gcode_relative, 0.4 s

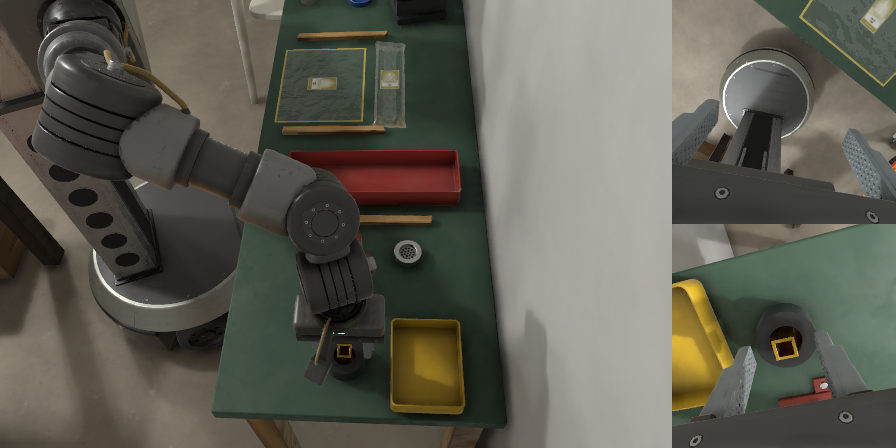R 299 -754 855, 0 1 -100, -93 38 1, 53. L 315 -29 1031, 0 0 -100, 0 -100 0, 110. Base. Camera 239 -1069 1618, 13 56 -82, 94 -32 -7

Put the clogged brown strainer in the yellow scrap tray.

T1 G91 G1 X6.2 Y37.4 Z83.1 A-0.3 B-0.2 C-8.9 S60.4
